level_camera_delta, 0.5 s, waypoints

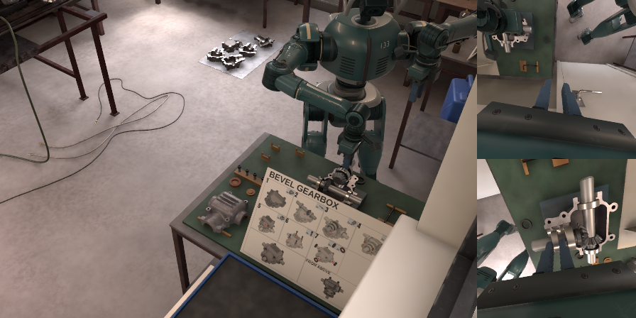R 355 1132 1155, -1 100 -1, -58 -2 -81, 13. L 544 897 1218, -1 100 0, 71 1 71, 22. Base. Camera 2157, -1 69 72, 100 1 0

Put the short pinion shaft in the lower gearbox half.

R500509500500500500488 L500500501500500500500 B500500500
